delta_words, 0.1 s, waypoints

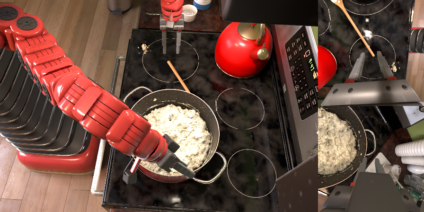R 73 674 195, 56 82 -9, 50 -43 -75, 25. L 49 760 675, 2 98 -21, -100 2 2, 37. Camera 1784, 0 87 50, 100 0 0

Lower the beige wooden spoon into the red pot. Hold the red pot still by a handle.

R right 38 down 15 away 6 tipnear 4 ccw 9 tipright 7 L right 7 down 30 near 2 tipaway 1 ccw 19 tipleft 1
